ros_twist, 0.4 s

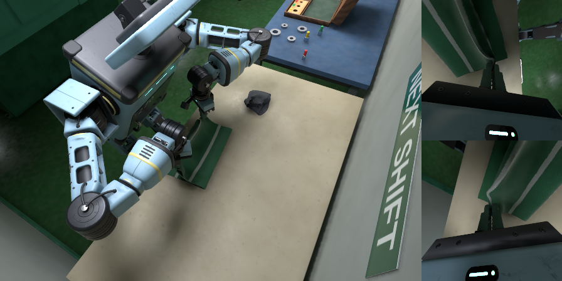R 315 -172 899, -11 -3 -99, 74 67 -10, 4. L 283 79 899, -3 2 -100, -88 47 4, 4. Base. Camera 696 -494 1730, -32 47 -82, 86 50 -5

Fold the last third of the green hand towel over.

right_twist: {linear: {x: -0.066, y: -0.007, z: -0.100}, angular: {x: -0.01, y: 0.21, z: 0.34}}
right_gripper: {position: 0.000}
left_twist: {linear: {x: -0.067, y: -0.006, z: -0.103}, angular: {x: 0.06, y: 0.08, z: -0.36}}
left_gripper: {position: 0.000}
cmd_vel: {linear: {x: 0.000, y: 0.000}, angular: {z: 0.000}}
